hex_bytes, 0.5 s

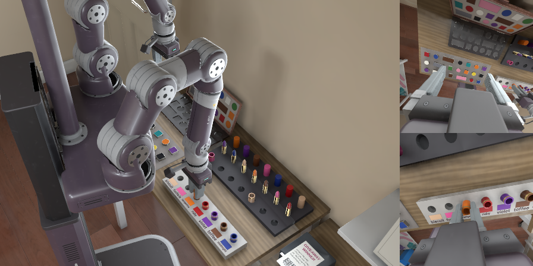R -18 1205 942, -1 100 -1, 58 0 -82, 20. L -118 1006 1310, 1 100 0, 64 0 -77, 94. Base. Camera 1260, 0 71 71, 100 1 0

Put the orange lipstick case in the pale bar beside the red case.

7FF7FA8B17F581281BDEB800800800800800800000800800800
